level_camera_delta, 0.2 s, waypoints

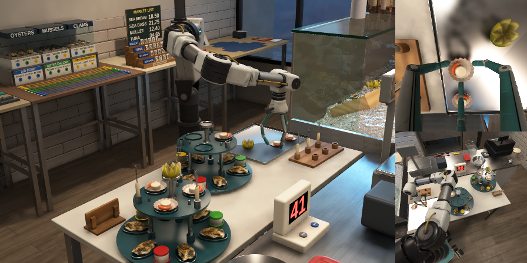R 330 793 1908, 0 100 -1, -29 0 96, 64, tips 0 -39 199, 33 19 199, -33 19 199. Base. Camera 820, -1 36 93, 100 2 0

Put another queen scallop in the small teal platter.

R498451498500505500485t500502500i497498499m504498499 B500500500
